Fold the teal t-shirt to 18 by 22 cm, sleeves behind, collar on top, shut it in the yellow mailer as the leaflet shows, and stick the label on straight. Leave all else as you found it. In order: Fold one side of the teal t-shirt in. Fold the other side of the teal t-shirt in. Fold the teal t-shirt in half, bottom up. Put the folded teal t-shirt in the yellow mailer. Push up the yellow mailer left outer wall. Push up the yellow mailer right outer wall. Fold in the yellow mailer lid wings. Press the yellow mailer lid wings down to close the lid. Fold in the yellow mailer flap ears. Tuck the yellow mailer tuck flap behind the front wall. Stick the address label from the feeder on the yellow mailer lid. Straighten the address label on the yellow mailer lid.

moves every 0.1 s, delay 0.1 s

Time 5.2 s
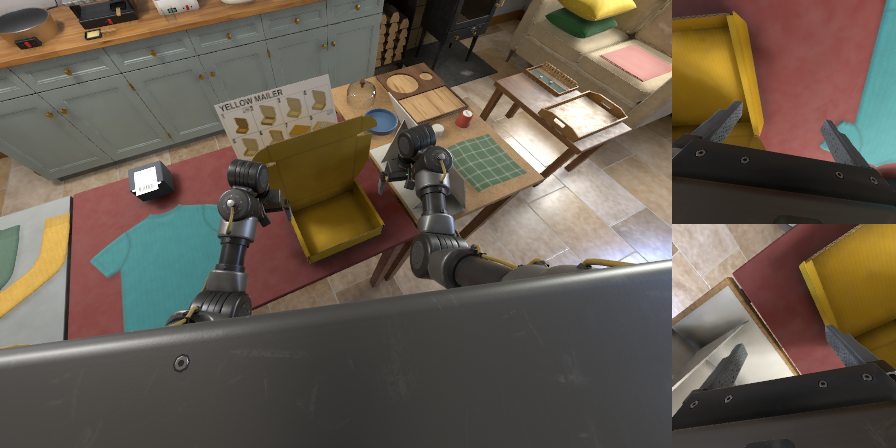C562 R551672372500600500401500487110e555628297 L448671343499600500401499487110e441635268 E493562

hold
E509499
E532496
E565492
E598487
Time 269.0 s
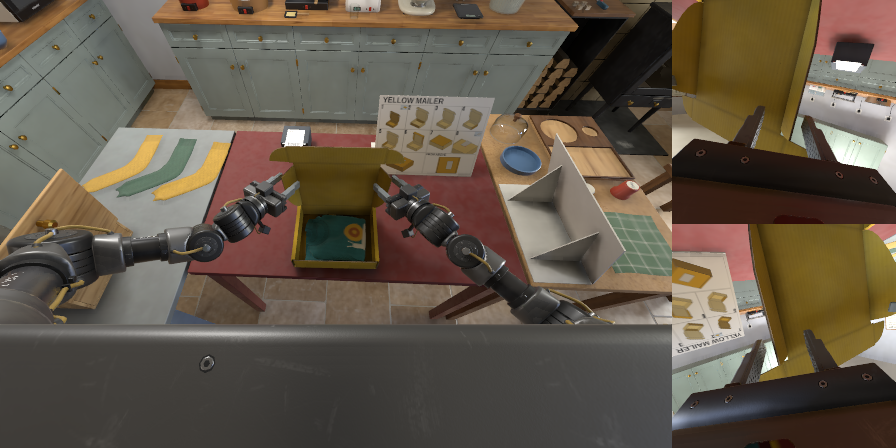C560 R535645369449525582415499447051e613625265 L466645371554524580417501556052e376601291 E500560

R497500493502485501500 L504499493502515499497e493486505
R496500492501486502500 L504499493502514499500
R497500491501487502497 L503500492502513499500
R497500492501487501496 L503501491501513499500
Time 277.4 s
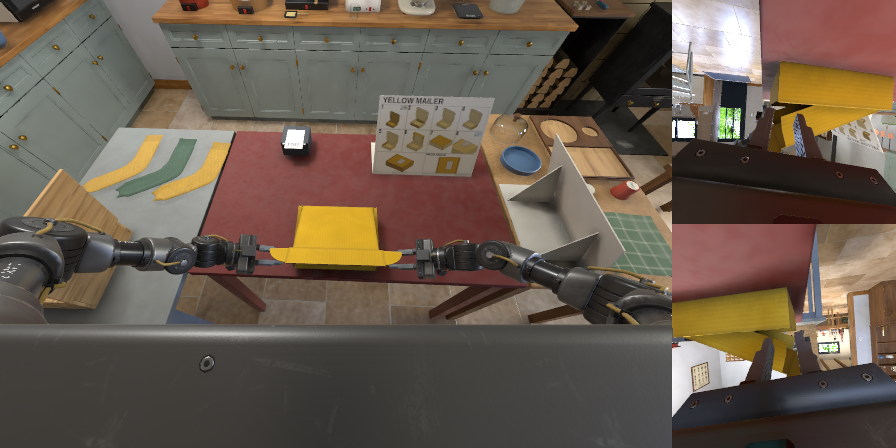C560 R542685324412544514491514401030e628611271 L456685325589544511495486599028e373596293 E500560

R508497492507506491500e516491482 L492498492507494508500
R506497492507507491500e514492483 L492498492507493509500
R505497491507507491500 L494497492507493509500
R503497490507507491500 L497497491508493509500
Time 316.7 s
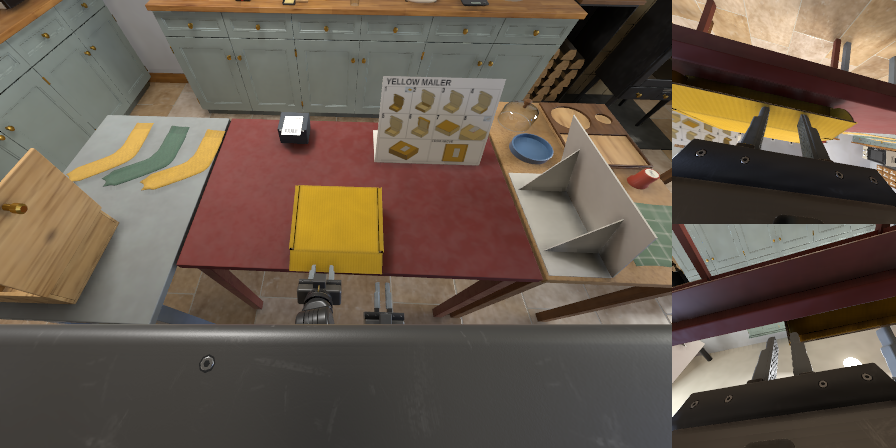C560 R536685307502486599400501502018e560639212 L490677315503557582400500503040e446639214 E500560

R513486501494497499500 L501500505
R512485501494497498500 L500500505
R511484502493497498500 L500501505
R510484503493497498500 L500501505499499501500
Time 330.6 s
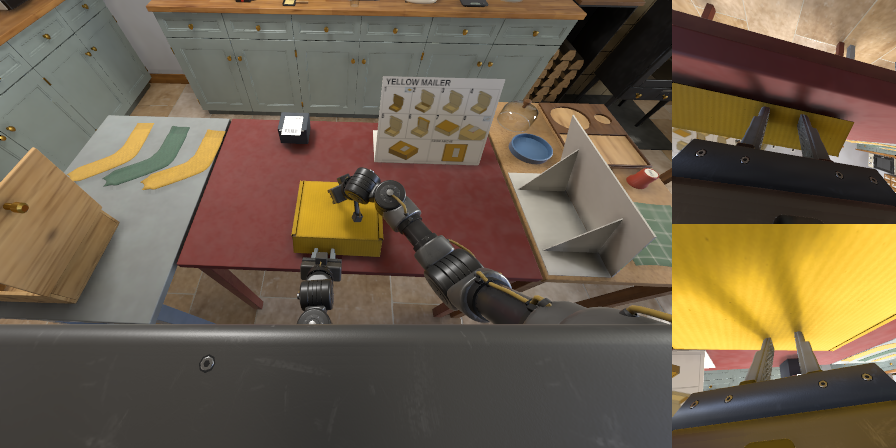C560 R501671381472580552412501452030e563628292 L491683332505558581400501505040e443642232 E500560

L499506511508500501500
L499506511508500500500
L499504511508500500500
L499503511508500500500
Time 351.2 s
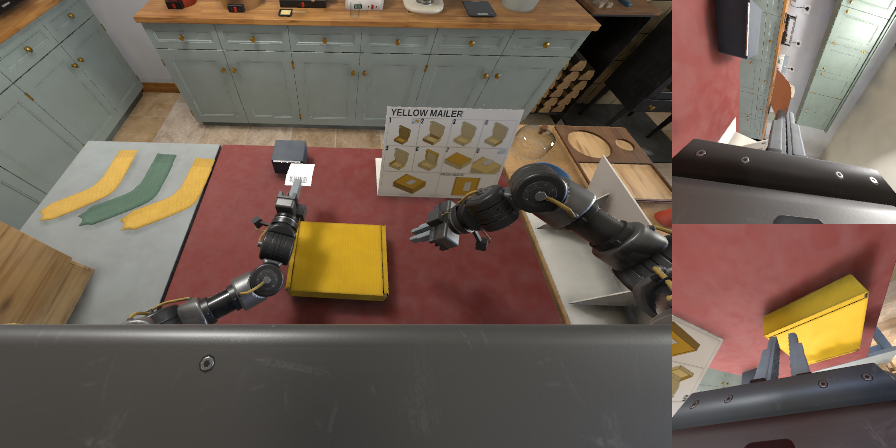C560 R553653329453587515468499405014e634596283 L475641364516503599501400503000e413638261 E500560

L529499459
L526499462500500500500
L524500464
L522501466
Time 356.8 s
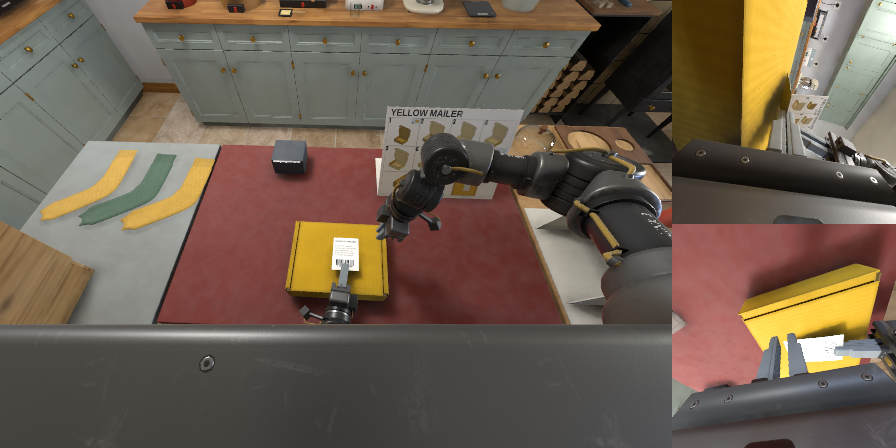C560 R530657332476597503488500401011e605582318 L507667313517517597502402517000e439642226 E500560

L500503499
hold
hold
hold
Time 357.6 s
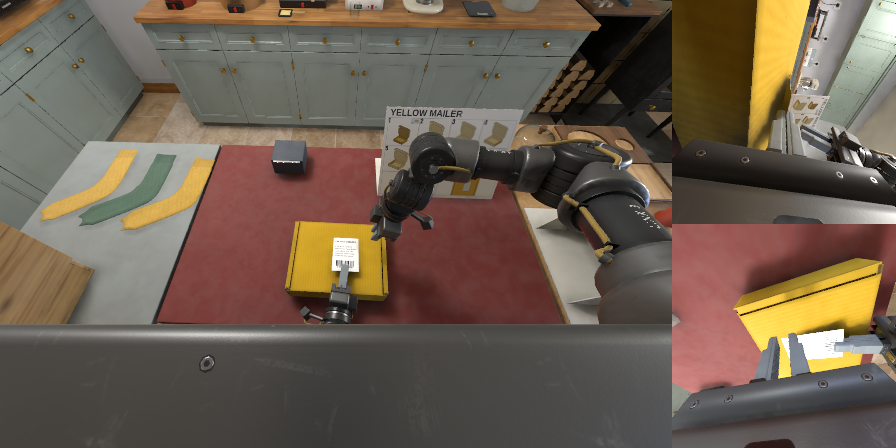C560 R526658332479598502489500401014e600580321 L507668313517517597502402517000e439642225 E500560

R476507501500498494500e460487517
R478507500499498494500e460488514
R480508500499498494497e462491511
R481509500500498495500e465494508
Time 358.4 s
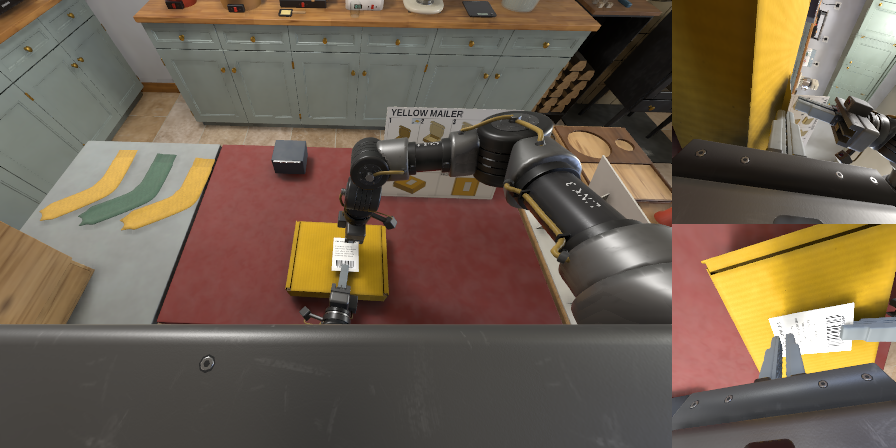C560 R509666333494600500494500400007e569575330 L507668313517517597502402517000e439642225 E500560

R491510500
R494509500500500498500
R497506500
R499502500
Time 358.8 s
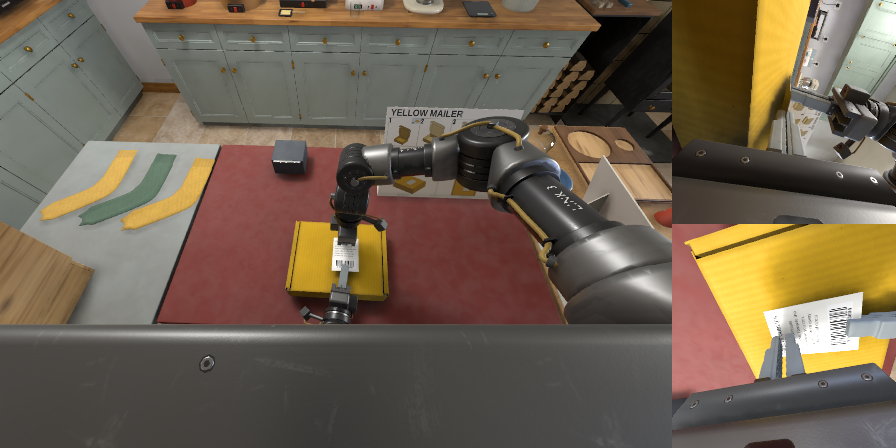C560 R506669333497600500494500400007e565577329 L507668313517517597502402517000e439642225 E500560

hold
hold
R500500500
R500502500
R500504500
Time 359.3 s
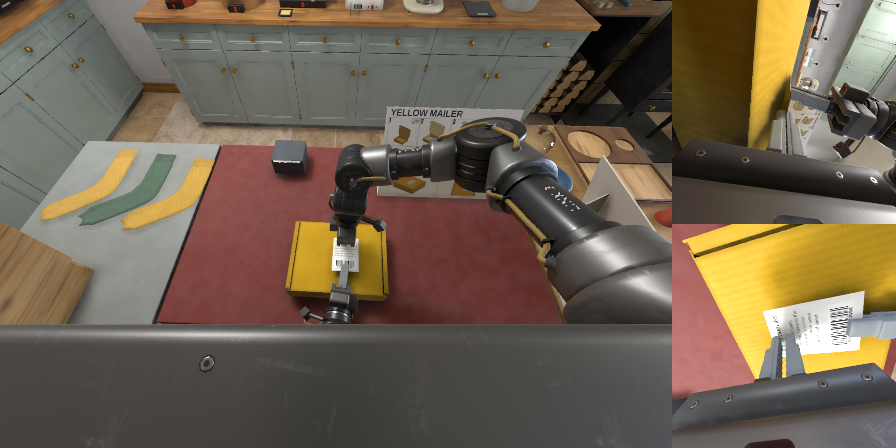C560 R506669333497600500494500400007e564577329 L507668313517517597502402517000e439642225 E500560

R500504500
R500504500
R500504500500499500500
R499504500
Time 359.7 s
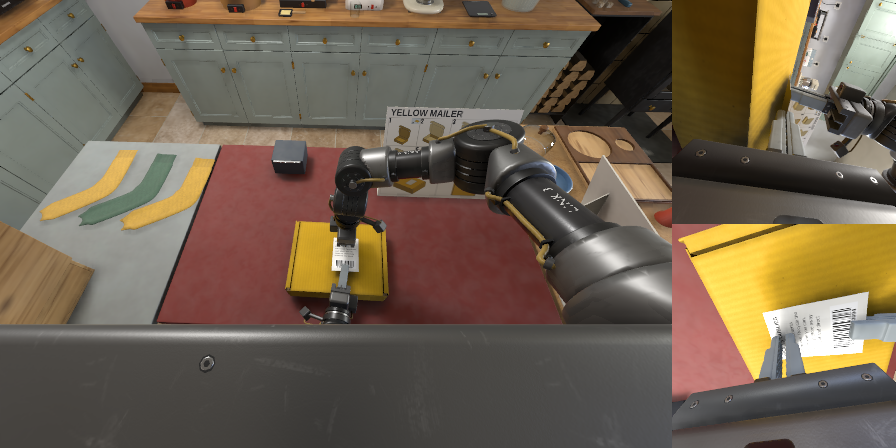C560 R506671333497600500494500400007e564578329 L507668313517517597502402517000e439642225 E500560

R499505500
R500500500
hold
hold
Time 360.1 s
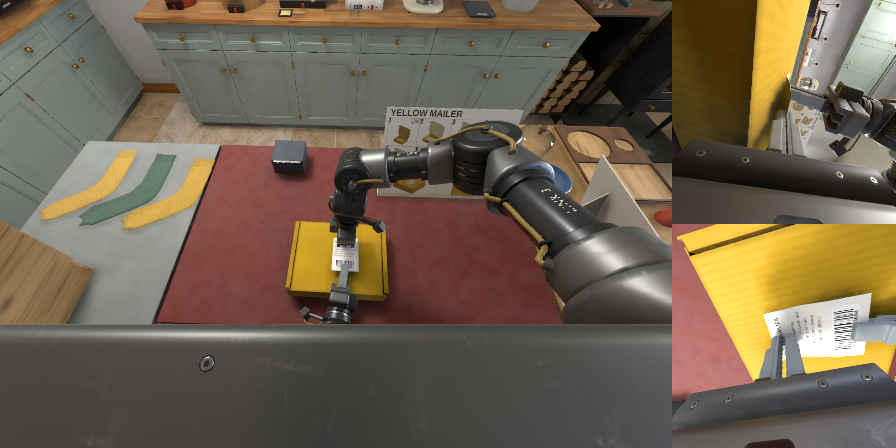C560 R506672333497600500495500400007e563579329 L507668313517517597501402517000e439642226 E500560

hold
hold
hold
hold
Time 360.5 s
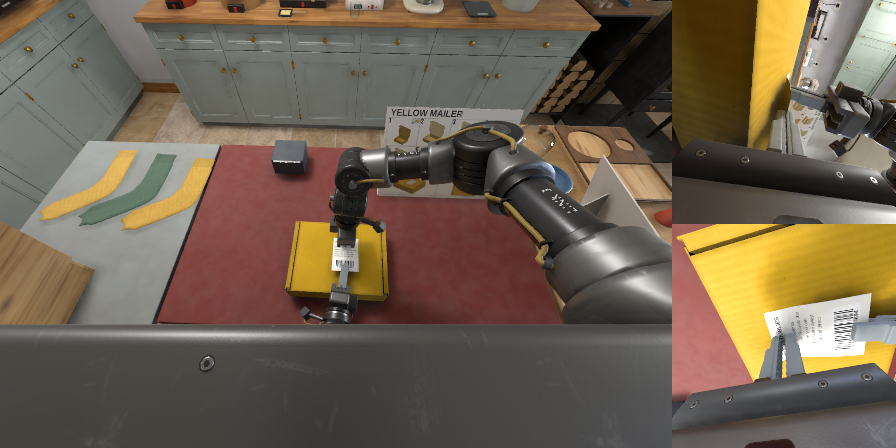C560 R506672333497600500495500400007e564579329 L507668313517517597502402517000e439642226 E500560

R499501499
R499502499
R499503499
hold
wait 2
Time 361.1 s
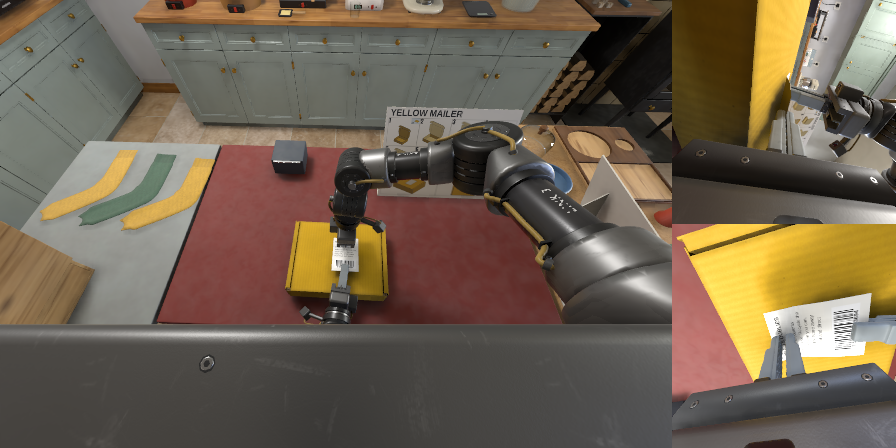C560 R506672333497600500495500400007e563579329 L507668313517517597501402517000e439642226 E500560

hold
hold
hold
L500499500500500500510
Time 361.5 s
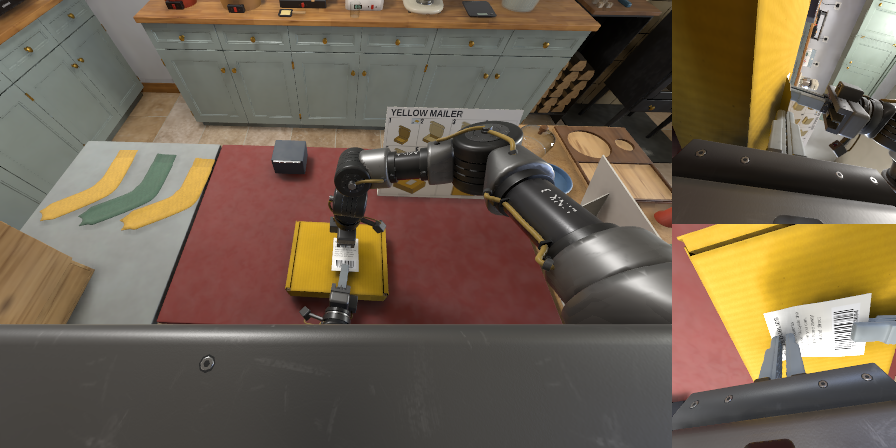C560 R506672333497600500495500400007e563579329 L507668313517517597501402517000e439642226 E500560

L500499500500500500513
L500499500
L500499499
L499499495
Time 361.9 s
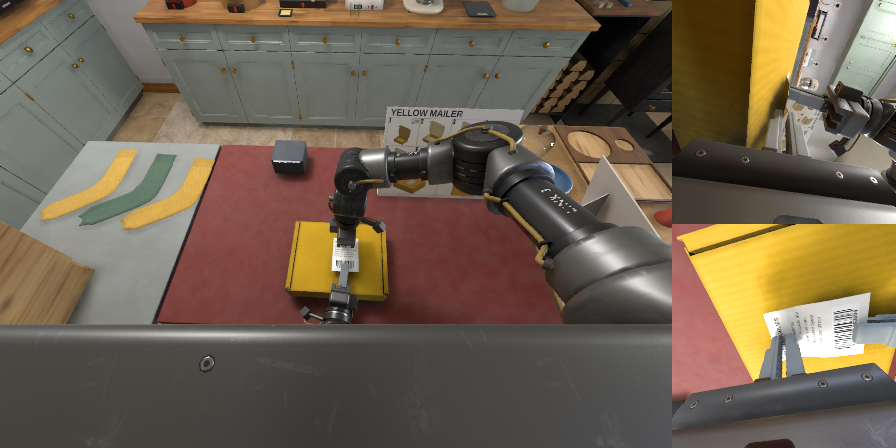C560 R506672333497600500495500400007e563579329 L507668313517517597501402517013e439642226 E500560

L498499490499500500500
L497499485498500500500
L497498482497500500500
L497499480
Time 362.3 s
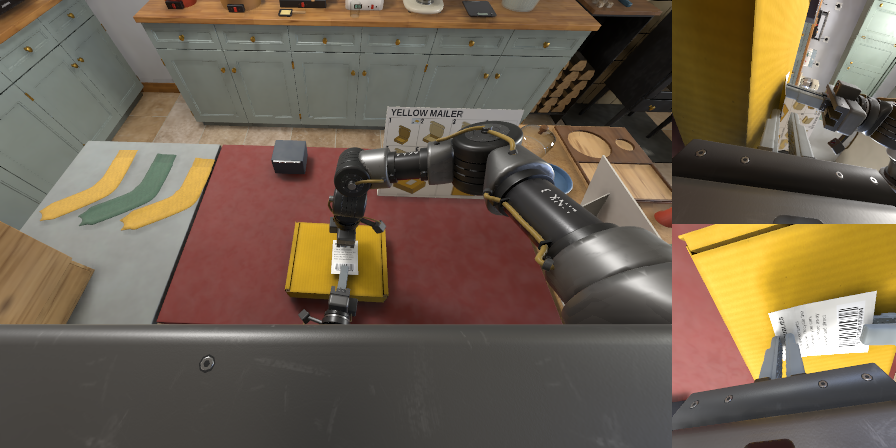C560 R506672333497600500495500400007e563579329 L506667309517519597501402519013e438642222 E500560

L496498480498500500500
L496499484498500500500
L498499489
L499500494499500500500
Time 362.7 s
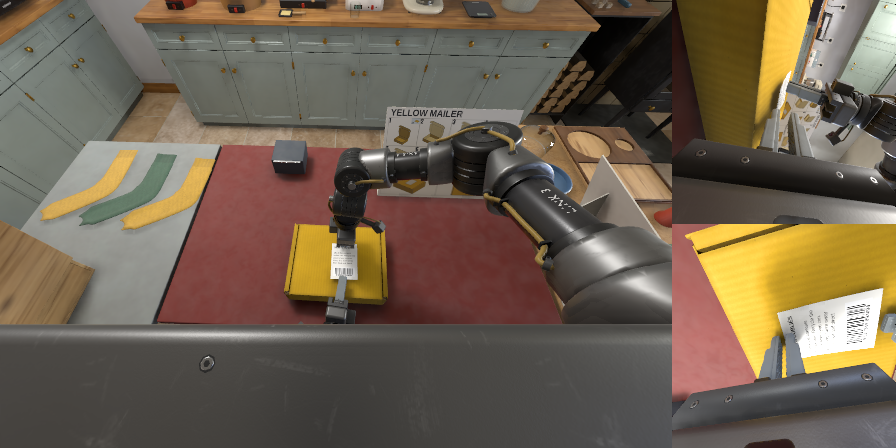C560 R506672333497600500495500400007e563579329 L505666302517522596501402522013e436641218 E500560

L500500498
hold
hold
hold
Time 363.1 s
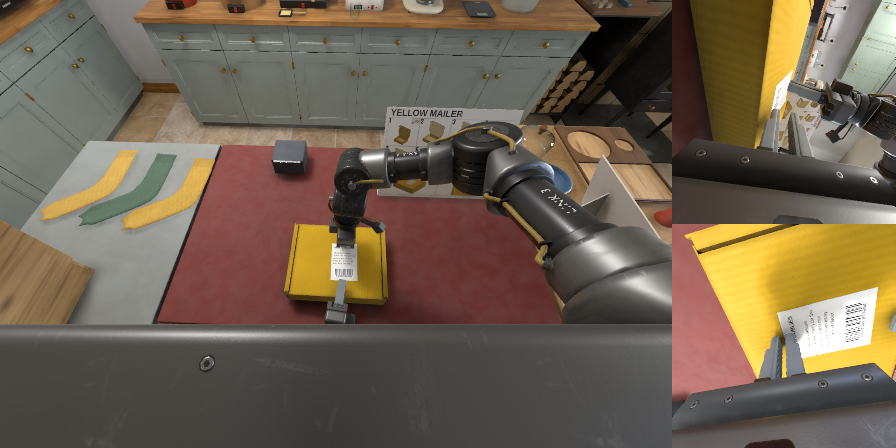C560 R506672333497600500495499400007e563579329 L505666301517522596501403523013e436640217 E500560

hold
hold
L501500502
hold
L500500501
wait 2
L500501500
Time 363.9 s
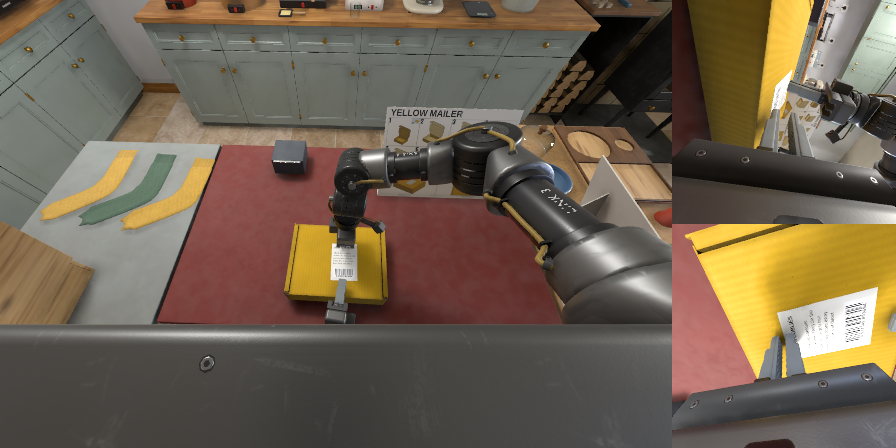C560 R506672333497600500495499400007e563579329 L505666301517522596501403522013e436640217 E500560

L500503500
L500504499
L500504499
L500504499
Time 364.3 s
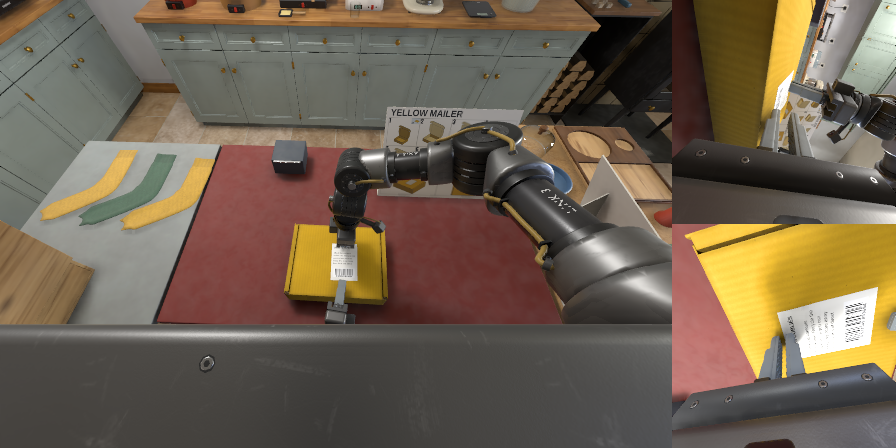C560 R506672333497600500495499400007e563579329 L505667300517522596501403522013e436640217 E500560

L500504499
L500505499
L500500501500500500500
hold
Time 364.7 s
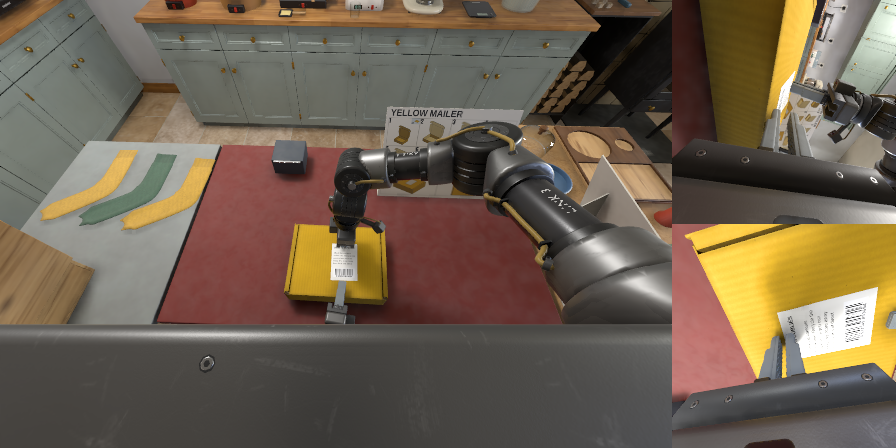C560 R506672333497600500495499400007e563579329 L505668300517521596501402522012e436640217 E500560

hold
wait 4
L500502501
L500503501
L500503501
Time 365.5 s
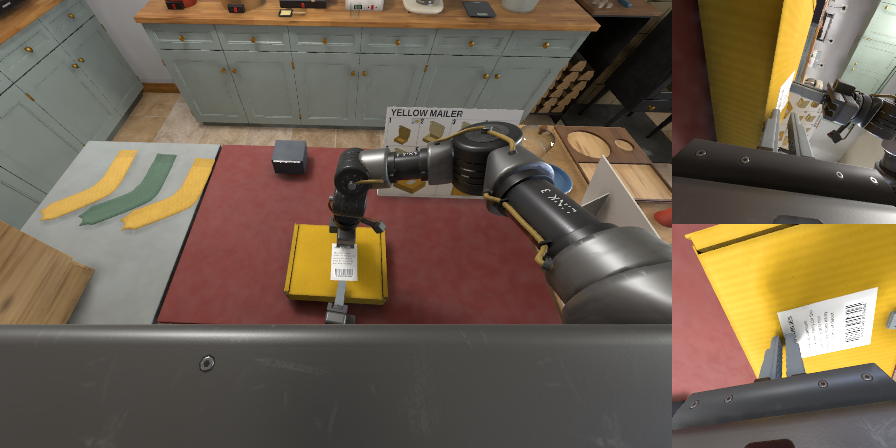C560 R506672333497600500495499400007e563579329 L505668300517522596501402522012e436640217 E500560

L500504501
R501504502
hold
R501503502
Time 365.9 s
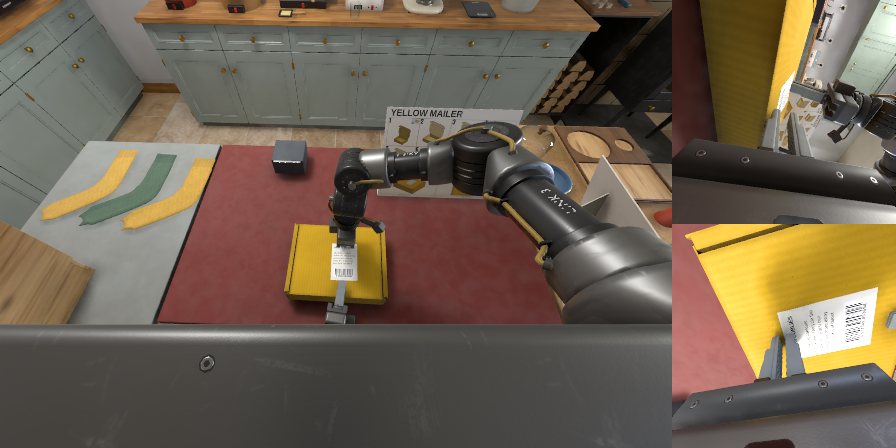C560 R506672333497600500495500400007e563579329 L505668300517521596501402521012e436640217 E500560

L500504501498500501500
hold
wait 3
R501504503501501500500 L500505501
R501503504
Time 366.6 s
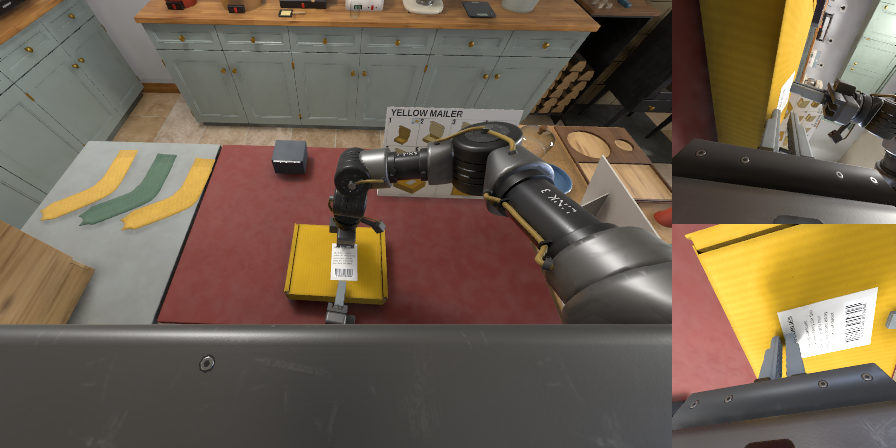C560 R506672333497600500495499400007e563579329 L505668300517521596501402521011e436640217 E500560

hold
R501503505
R501504505
R501504505500501500500
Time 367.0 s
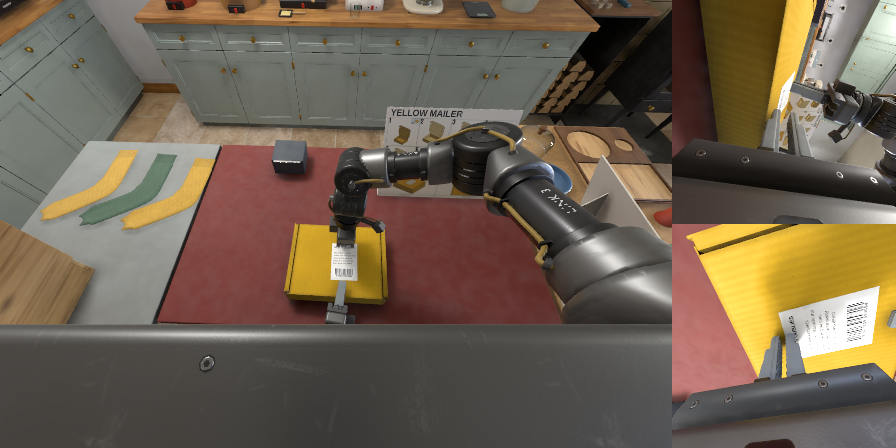C560 R506672334497600500494500400008e563579329 L505668301517521596501402521011e436640217 E500560

R501503505
hold
hold
hold
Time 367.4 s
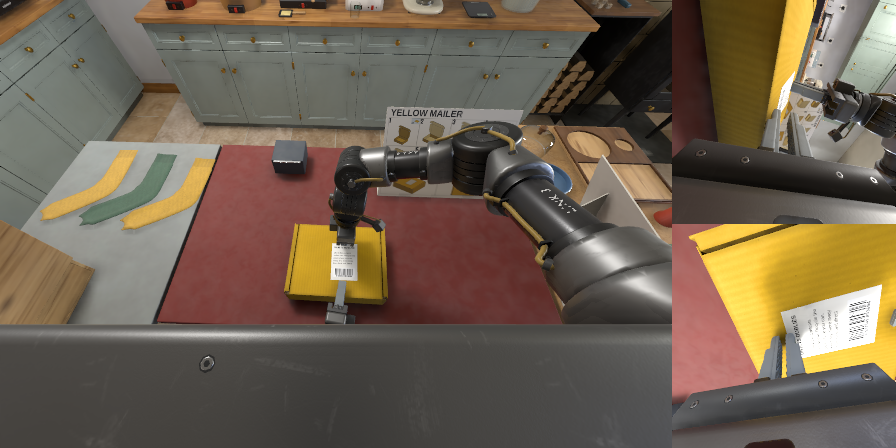C560 R506672334497600500493499400007e563579329 L505668300517521596501402521011e436640217 E500560

R500503503
R500503505
R501503508
R501503510
R501503512
R501503511
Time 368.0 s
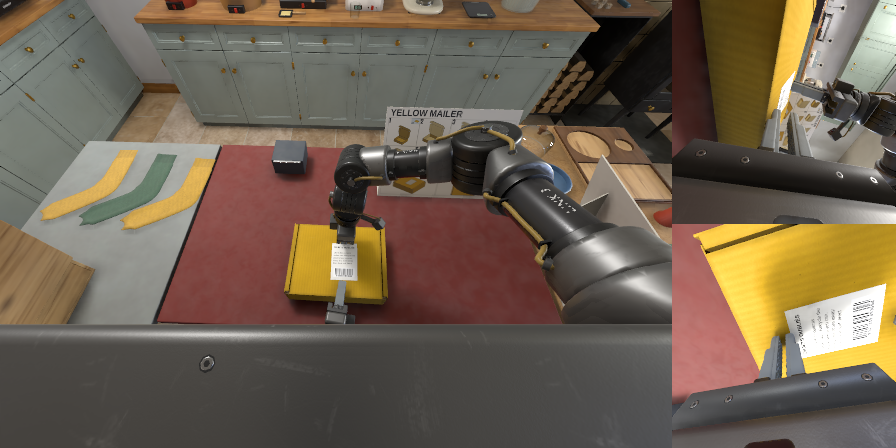C560 R506672336497600499493499400008e563578330 L505668301517521596501402521011e436640217 E500560

R501503512
R501503512
R501503511
R500503510
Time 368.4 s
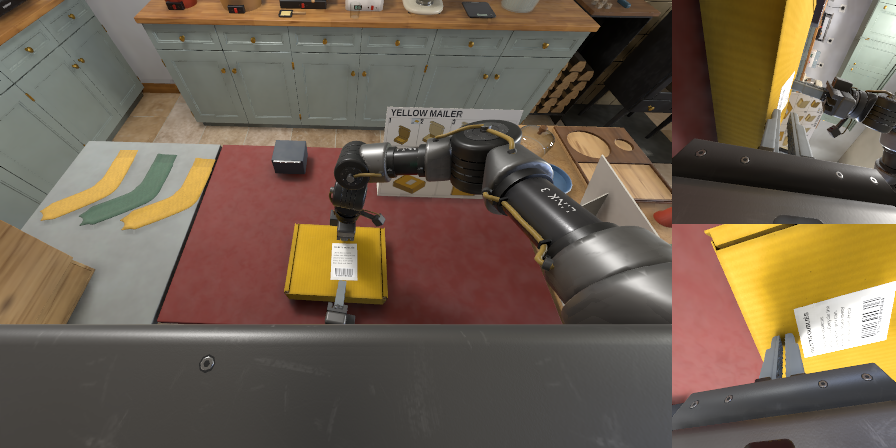C560 R506672339497600499493499400006e562578330 L505668301517521596501402521011e436640217 E500560

R501503510
R501503508
hold
hold
